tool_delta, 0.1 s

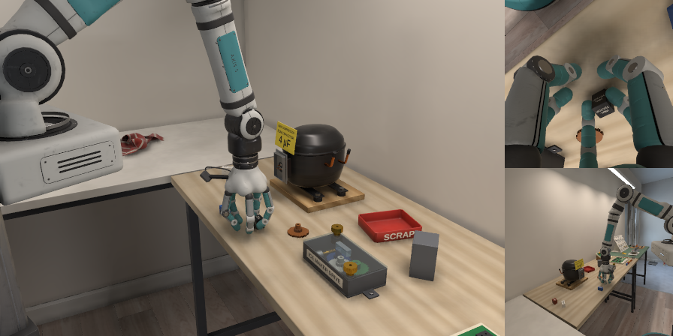R -27 528 1011, 0 100 0, 89 0 45, 41, tips 0 -27 147, 28 -9 147, 18 23 147, -18 23 147, -27 -9 147. Base. Camera 550, -1 36 93, 100 3 0

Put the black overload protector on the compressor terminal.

R500500500500500500497t500502500i496501499m499500499r502499499l503501500 B500500500
